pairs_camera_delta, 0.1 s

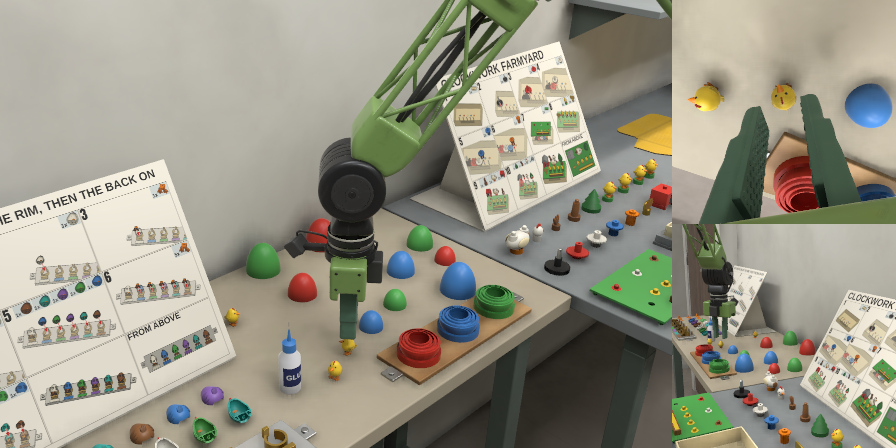R 18 155 1124, -1 88 47, 8 -47 88, 26. Base. Camera 699, 1 -88 -47

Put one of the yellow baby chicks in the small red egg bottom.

position x=-1 y=+11 z=+5 | base forward=+0 left=+0 turn_left=+0.0
